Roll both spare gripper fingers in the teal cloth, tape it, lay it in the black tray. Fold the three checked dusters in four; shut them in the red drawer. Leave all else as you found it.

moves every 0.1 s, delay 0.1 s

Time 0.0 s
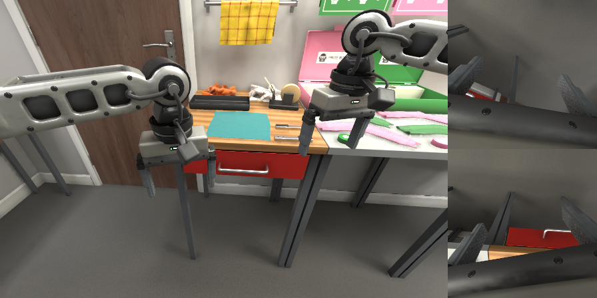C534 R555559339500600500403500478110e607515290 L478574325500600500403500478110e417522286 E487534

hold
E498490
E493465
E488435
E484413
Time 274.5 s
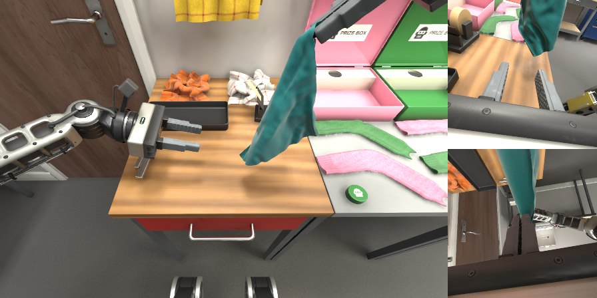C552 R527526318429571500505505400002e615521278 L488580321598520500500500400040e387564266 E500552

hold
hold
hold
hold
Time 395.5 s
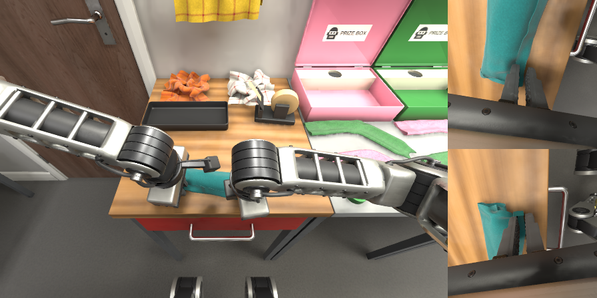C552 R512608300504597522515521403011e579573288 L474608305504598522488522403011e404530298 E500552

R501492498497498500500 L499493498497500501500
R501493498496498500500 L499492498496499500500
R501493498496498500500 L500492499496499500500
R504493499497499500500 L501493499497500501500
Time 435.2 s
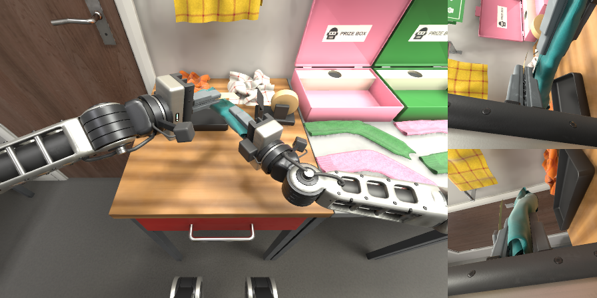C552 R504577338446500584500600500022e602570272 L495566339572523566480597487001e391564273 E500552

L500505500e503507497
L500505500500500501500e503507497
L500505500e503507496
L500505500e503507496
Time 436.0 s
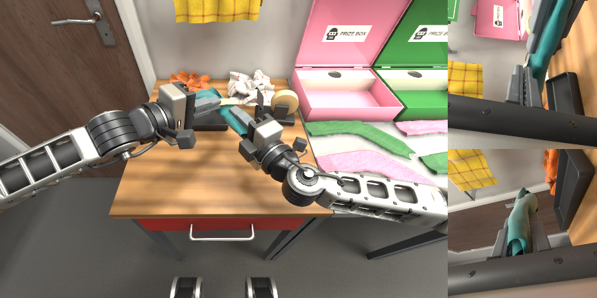C552 R504577338446500584500600500022e602570272 L495570339572523566480597487001e393570270 E500552

L500504500503500497500e504512490
L500505499502500496500e504512490
L500504500502500496500e505512489
L500504500503500496500
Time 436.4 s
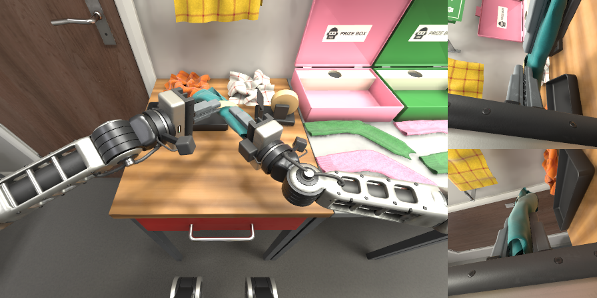C552 R504577338446500584500600499022e602570272 L495572339573518566485598490001e395574265 E500552

L500504500503500496500
L500504500503500495500
L500503500503499495500e508513488
L500502500
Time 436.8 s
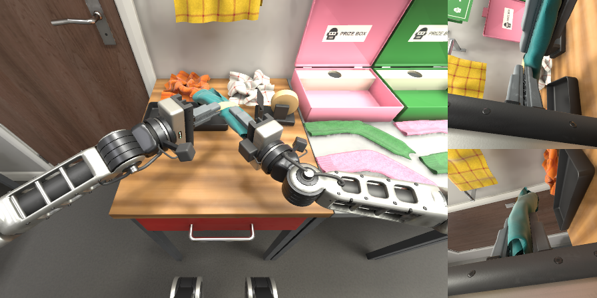C552 R504577338446500584500600500022e602570272 L495574339574510567491599494001e397579261 E500552

L500501500501500499500
hold
hold
hold
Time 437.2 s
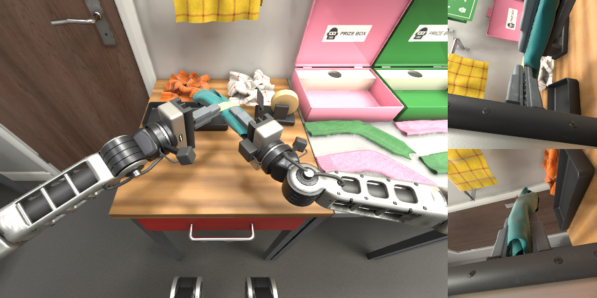C552 R504577338446500584500600500022e602570272 L496574339574507567494600496001e398581259 E500552

L500500500500500500512
hold
hold
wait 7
L500501500500500499531
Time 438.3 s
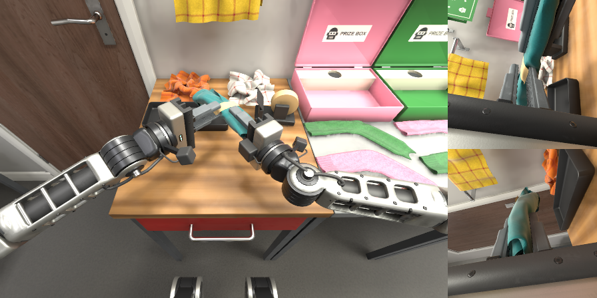C552 R504577338446501584500600499022e602570272 L496574339574507567494600496013e398581259 E500552

L500502500501500499500e504506495
L500503500501500498500e506508493
L500503500501500498500
L500502500502500498500
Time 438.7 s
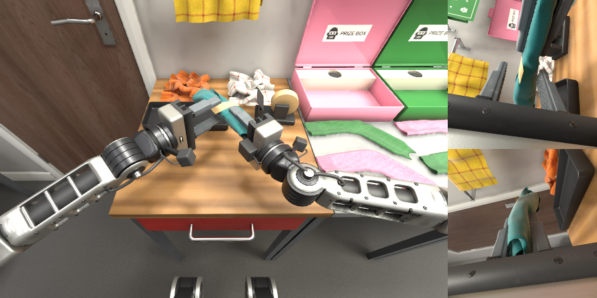C552 R504577338446500584500600499022e602570272 L496575339574505567496600497044e400583257 E500552

L501502500502500498500
L501502500501500498500
L500502500501500498500
Le504504496
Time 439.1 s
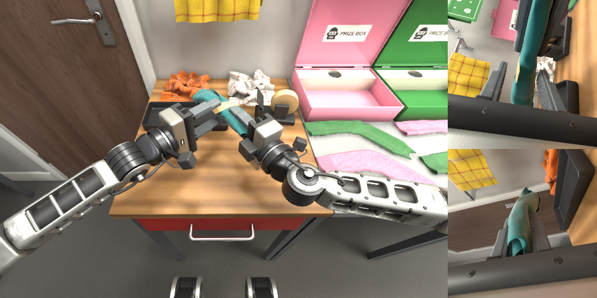C552 R504577338446500584500600500022e602570272 L496576339574501567499600500044e401584256 E500552

hold
hold
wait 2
L503500503
L507501505
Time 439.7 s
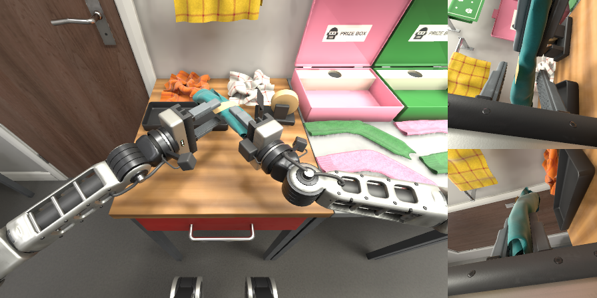C552 R504577338446500584500600500022e602570272 L496576339574500567500600500044e402585255 E500552

L508501505
L508501505
L507500505e512507502
L507500505e513507501
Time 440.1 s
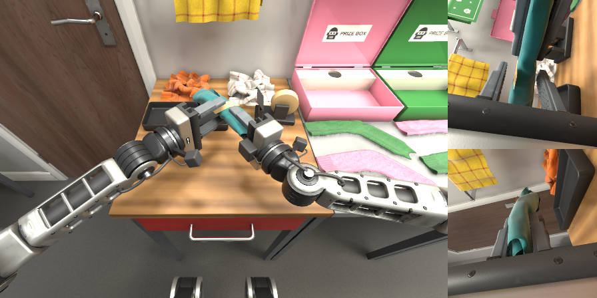C552 R504577338446500584500600500022e602570272 L499577342574500567500600500044e405586257 E500552

L507501505e511505503
L507500506e509504504
L508500506e510504504
L507500506e509503504
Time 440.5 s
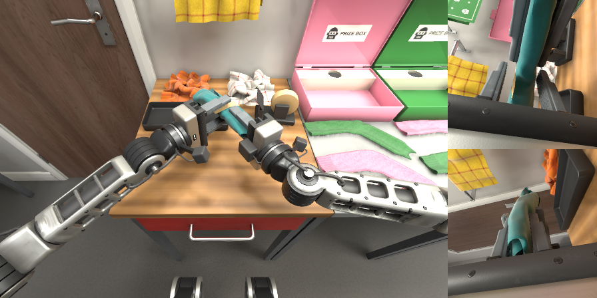C552 R504577338446500584500600500022e602570272 L502577344574500567500600500044e410589258 E500552

L507500505e509503504
L507501505
hold
hold
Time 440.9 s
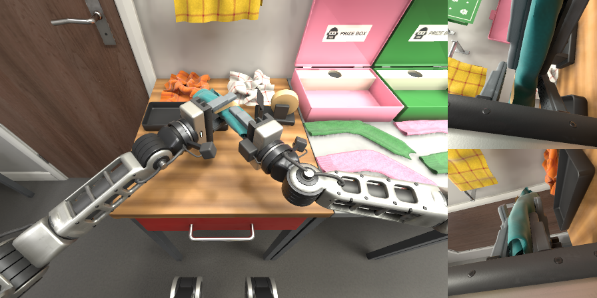C552 R504577338446500584500600500022e602570272 L505577346574500567500600500044e414590260 E500552

hold
L500500500500500500493
hold
L500500500500500499493
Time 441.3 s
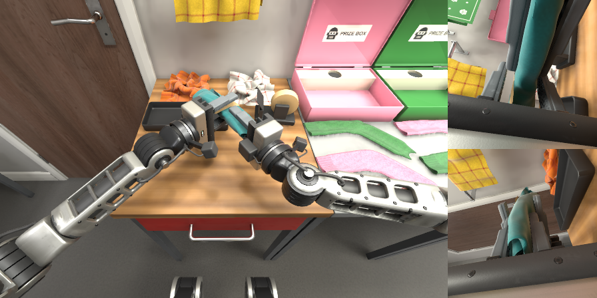C552 R504577338446500584500600500022e602570272 L505577347574500567500600500037e414590260 E500552

hold
L500500500500500500493
hold
L500499500500500500493
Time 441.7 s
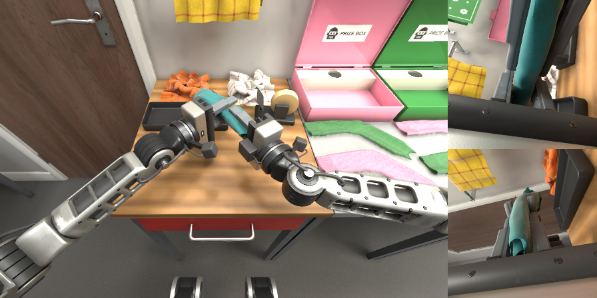C552 R504577338446500584500600500022e602570272 L505577347574500567500600500024e414590260 E500552

hold
L500500500
hold
L500500500500500500493
L500500500500500500504
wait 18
L500500500500500500526
hold
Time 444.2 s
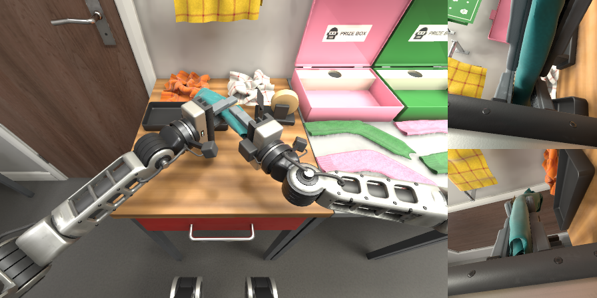C552 R504577338446500584500600499022e602570272 L505577347574500567500600500022e414590260 E500552

hold
hold
hold
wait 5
L494500495
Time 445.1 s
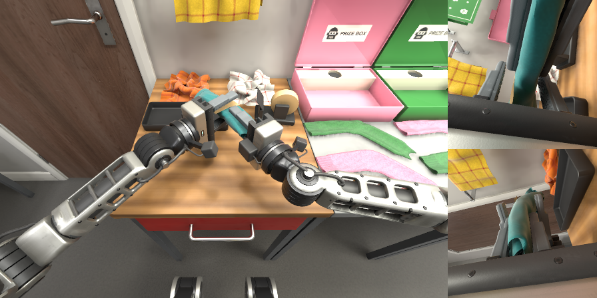C552 R504577338446500584500600500022e602570272 L505577347574500567500600500048e414590260 E500552

L489500491e493501487
L486500490e491501486
L487500490e488498488
L486500490501499501500e486496490
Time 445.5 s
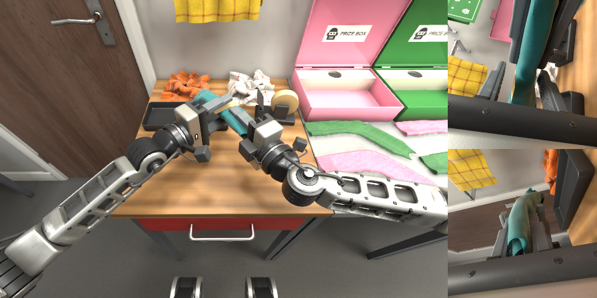C552 R504577338446500584500600500022e602570272 L502577344574500567500600500048e411591256 E500552

L487499490500500501500e485495490
L487499490498501503500e484492494
L487499490496502506500
L488498491495502508500
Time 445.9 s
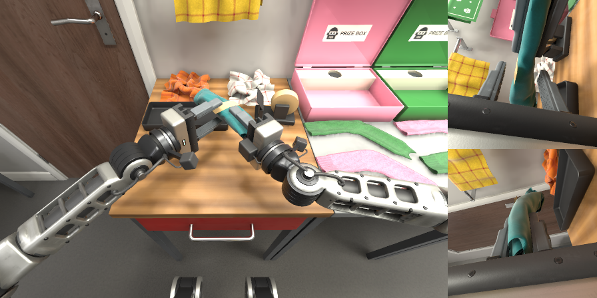C552 R504577338446500584500600499022e602570272 L496577339574502567498600499048e405588252 E500552

L490497493495502508500
L494496496493502510500
L497495498491502512500
L499494499491502513500
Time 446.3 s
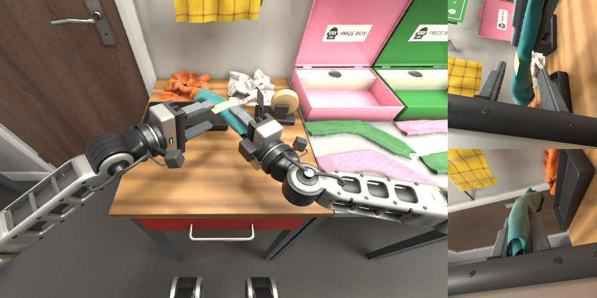C552 R504577338446500584500600500022e602570272 L491576336575518564485598491048e398583254 E500552

L500495500491502513500
L500495500491502513500
L501494500491502512500
L500493500491502512500e503481530
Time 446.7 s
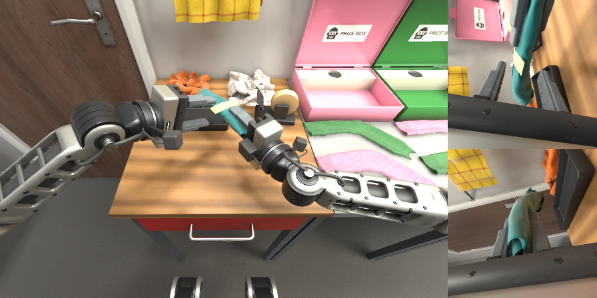C552 R504577338446500584500600500022e602570272 L491573336571540558466591478048e398577265 E500552

L500494500491502513500e504479531
L500494501491501513500
L501495501490501513500
L502495502490502513500
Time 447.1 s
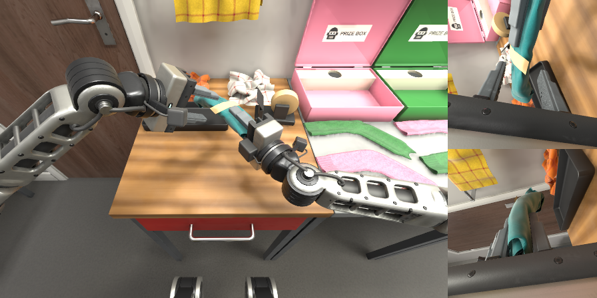C552 R504577338446500584500600500022e602570272 L491570336561563548447578466048e402568281 E500552

L504496503490502514500
L506497504489501514500
L507497504489501514500
L507496504489501513500
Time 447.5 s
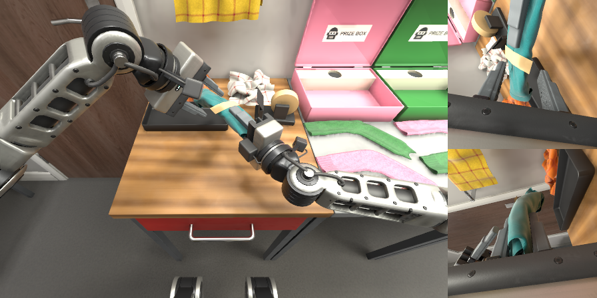C552 R504577338446500584500600500022e602570272 L493569337549579537434562458048e409561291 E500552

L507496504489501513500
L507497504489501514500
L507497504489502514500e526474518
L507499505491501513500e522472515
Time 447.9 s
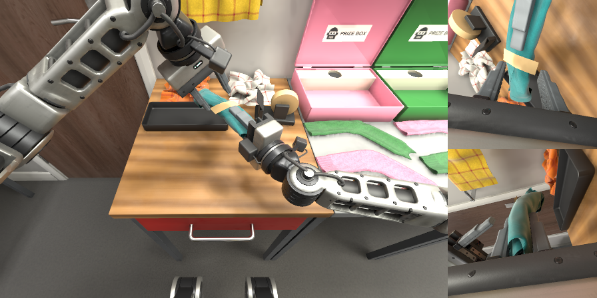C552 R504577338446500584500600500022e602570272 L496568339532592522422539450048e421552301 E500552

L506501505493500512500e519472512
L507503505493500511500e521474510
L507503505492500511500e523476508
L507504505492500511500e526476507
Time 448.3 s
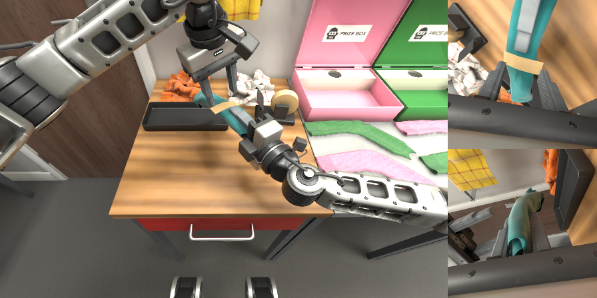C552 R504577338446501584500600499022e602570272 L499568341514598510417517447048e430540307 E500552

L507503505494500511500e527478505
L504501503497500507500e516486502
L501500500499500502500
hold
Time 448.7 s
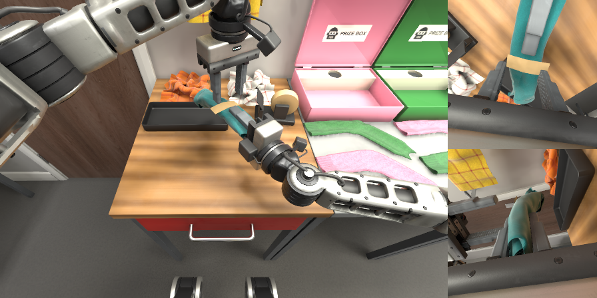C552 R504577338446500584500600499022e602570272 L501569343500600500415500447048e440531309 E500552

L500500500
hold
hold
L501502501500500500460
L503503502500500500460e501495500
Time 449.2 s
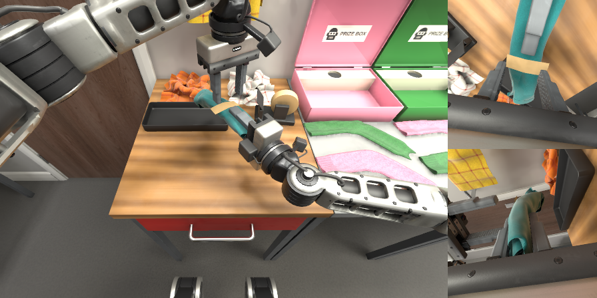C552 R504577338446500584500600500022e602570272 L501569343500600500415500447048e440531309 E500552

L504504502500500500466e501493500
L503503503e502496500
L502504503e502498500
L503504502e503500500
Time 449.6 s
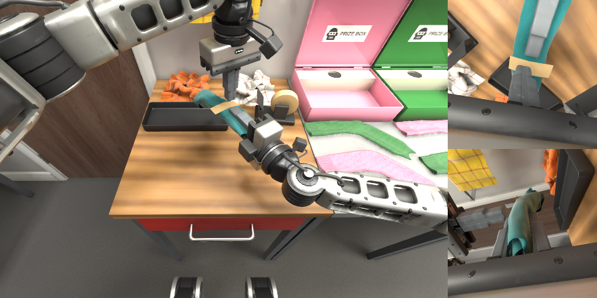C552 R504577338446501584500600499022e602570272 L502571344500600500416500446000e441530309 E500552

L502504501
L501504500
L500504500
L500504500
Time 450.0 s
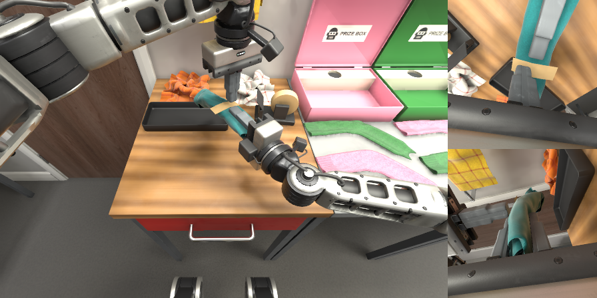C552 R504577338446501584500600499022e602570272 L503572345500600500415500447000e442530309 E500552

L500505501
L500504501
L500502500
hold
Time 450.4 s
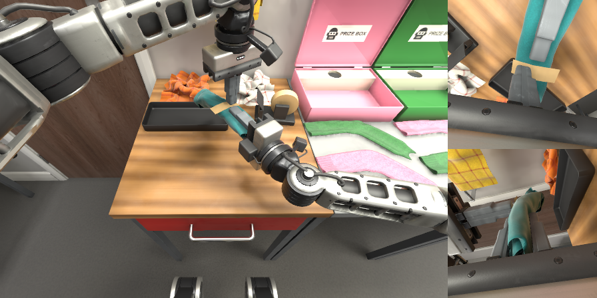C552 R504577338446500584500600500022e602570272 L503574345500600500415500447000e442531309 E500552

L500500500
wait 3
L500501500
L500502500
L500503500
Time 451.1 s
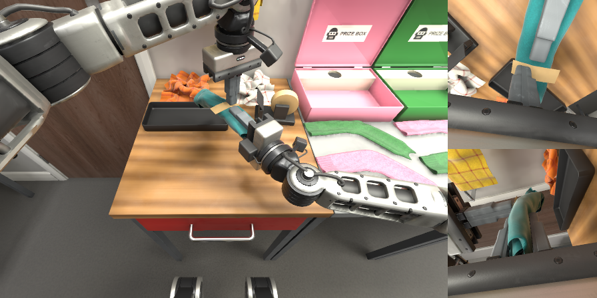C552 R504577338446500584500600500022e602570272 L503575345500600500415500447000e442531309 E500552

L500503500
L500503500
L500503500
L500503500
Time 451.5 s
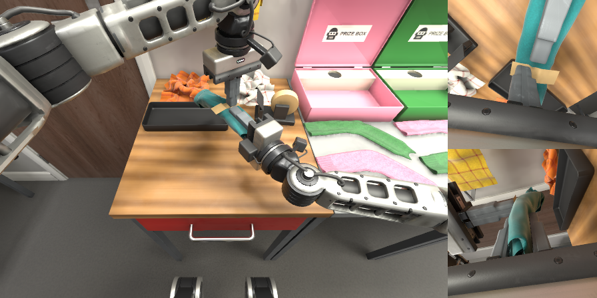C552 R504577338446501584500600499022e602570272 L503576345500600500415500447000e442531309 E500552

L500503500
hold
L499503499
hold
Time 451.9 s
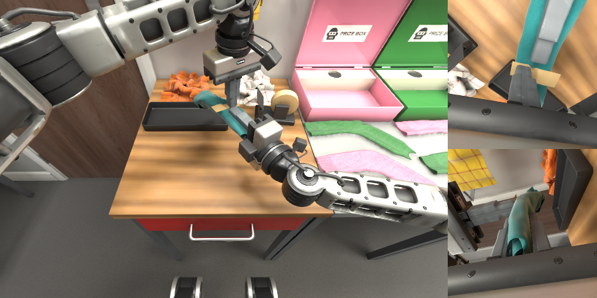C552 R504578338446501584500600499022e602570272 L504576345500600500415500447000e442532309 E500552

hold
hold
L500497500
L500493499
L500491499
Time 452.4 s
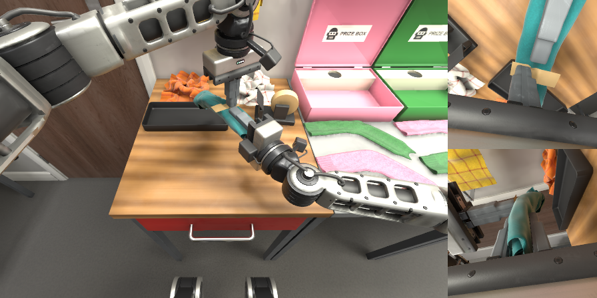C552 R504577338446501584500600499022e602570272 L503576345500600500416500447000e442531309 E500552

L500490500
L500493500499500500500
hold
hold
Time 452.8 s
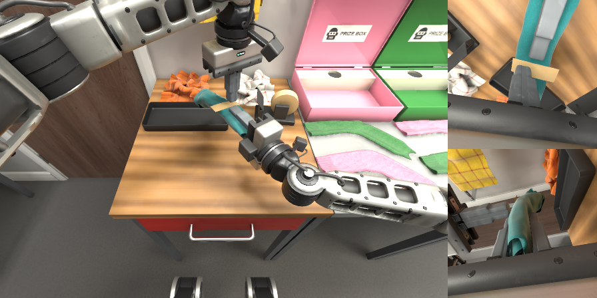C552 R504577338446500584500600500022e602570272 L503572345500600500415500447000e442530309 E500552

hold
L498500499500500500540
L496500498501500500540
L495499497501500499534
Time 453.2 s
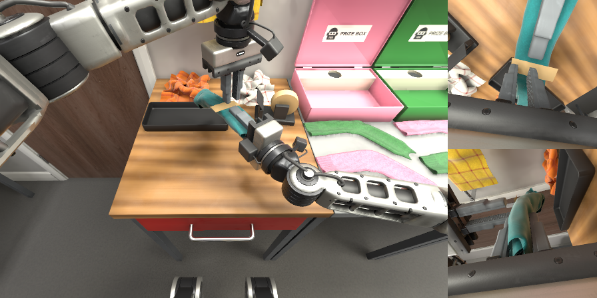C552 R504577338446500584500600500022e602570272 L503572345500600499415500447030e442530309 E500552

L496499497
L497500498
L497501498
L498502499
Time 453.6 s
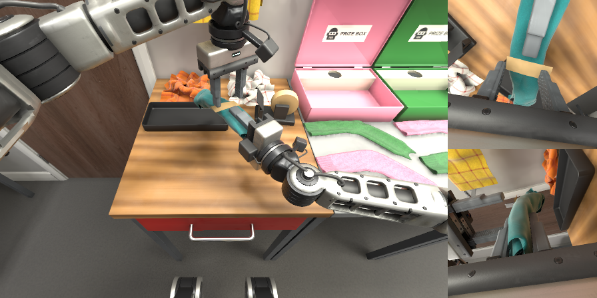C552 R504577338446500584500600499022e602570272 L501572344501600500415501447049e439530309 E500552

L499504499
L500505500
L500506500
L500506500
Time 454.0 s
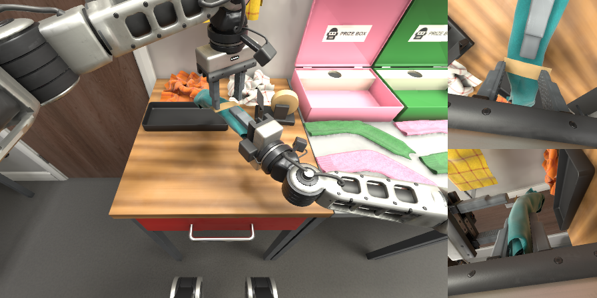C552 R504577338446500584500600499022e602570272 L501574343501600500415501447049e438531309 E500552

L500506500
L500507500
L500508500
L500509500
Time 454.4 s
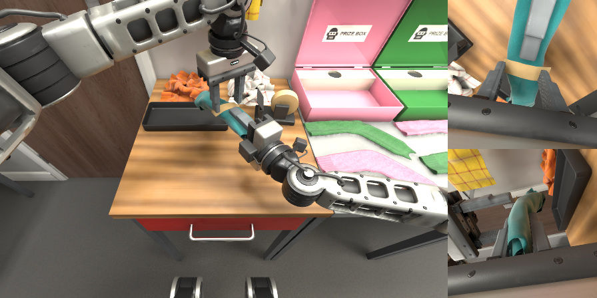C552 R504578338446502584501600499022e602570272 L501576343501600500415501447049e438532309 E500552

L500510500
R499495499502500502500 L500511500
L500510500
hold
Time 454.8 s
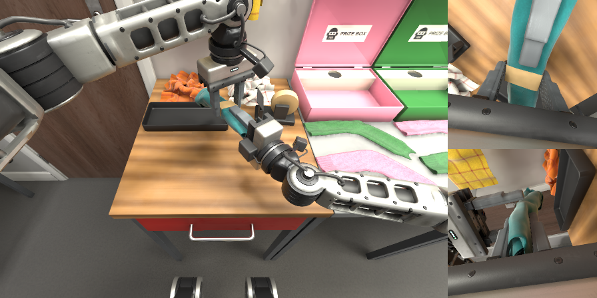C552 R504577338447500585500600500022e602570272 L501580343500600500415500447049e438534308 E500552

R500500500
hold
hold
L500501500500500500494
hold
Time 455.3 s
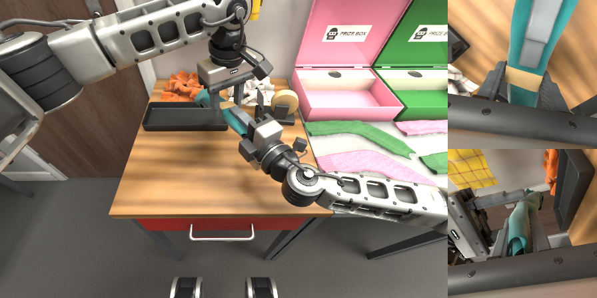C552 R504577338447500585500600500022e602570272 L501580343501600500415501447047e438534308 E500552

L500501500500500500494
hold
L501501500500501500494
hold
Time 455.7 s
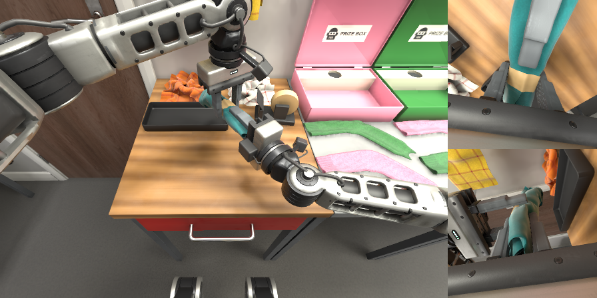C552 R504577338447501585500600500022e602570272 L501580343500600500415500447036e438534308 E500552

L500502500500500501500
hold
L500501500500500500494
hold
hold
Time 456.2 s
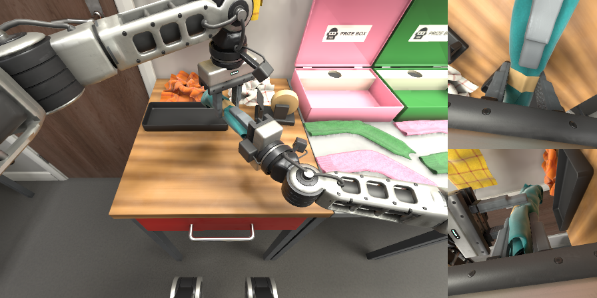C552 R504578338447501585501600499022e602570272 L501581343500600500415500447036e438534308 E500552

hold
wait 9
R500499500501500501524
hold
R500501500500500500500
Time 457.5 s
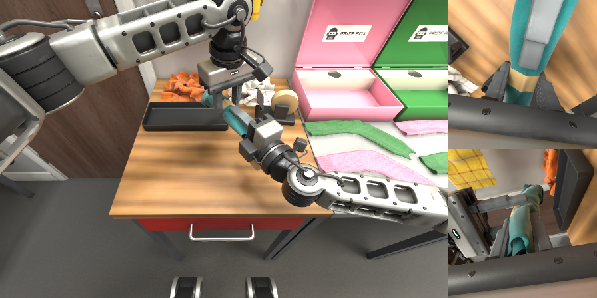C552 R504577338447500585500600500039e602570272 L501581343500600500415500447036e438534308 E500552

hold
hold
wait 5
R500501499
hold
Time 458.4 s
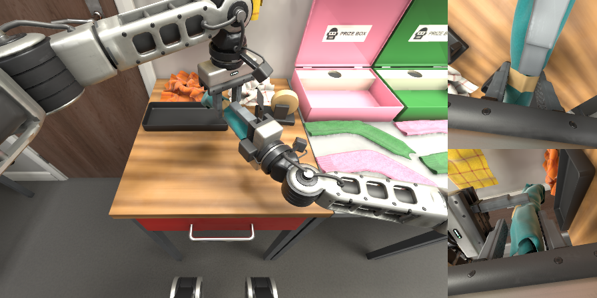C552 R504577338447500585500600500046e602570272 L501581343500600500415500447036e438534308 E500552

hold
hold
R503500496 L497499505
R506500492 L494499510
R507500489 L492499513
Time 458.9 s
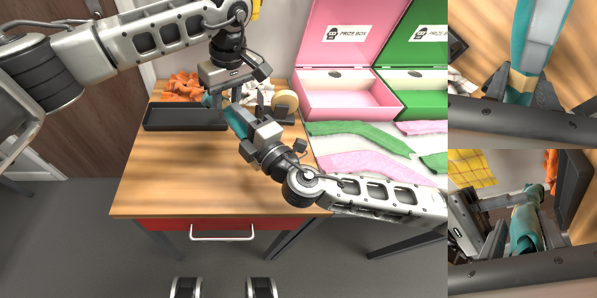C552 R504577337447500585500600500046e603570271 L500581344500600500415500447036e438534308 E500552

R507499489 L491499513
R507499489 L489499513501499500500
R507500490 L488499514501498500500
R507500490 L487499514500497500500
